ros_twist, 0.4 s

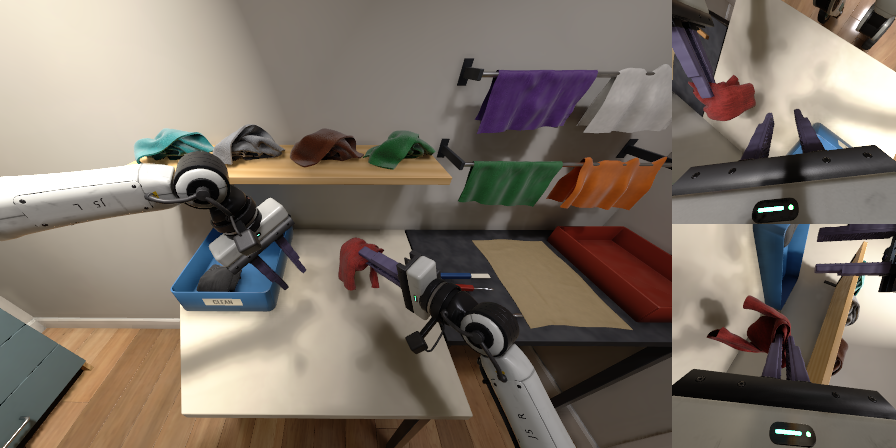R 524 -72 198, 78 59 -22, 4 30 95, 8. L 468 95 197, 16 -31 -94, -63 70 -34, 38. Base. Head 0 38. Camera 156 0 576, 79 0 -61, 0 -100 0

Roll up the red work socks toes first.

right_twist: {linear: {x: -0.004, y: -0.002, z: 0.041}, angular: {x: 0.25, y: 0.56, z: -0.19}}
right_gripper: {position: 0.007}
left_twist: {linear: {x: 0.000, y: 0.000, z: 0.000}, angular: {x: 0.00, y: 0.00, z: 0.00}}
left_gripper: {position: 0.038}
cmd_vel: {linear: {x: 0.000, y: 0.000}, angular: {z: 0.000}}
head: {pan: 0.00, tilt: 0.00}
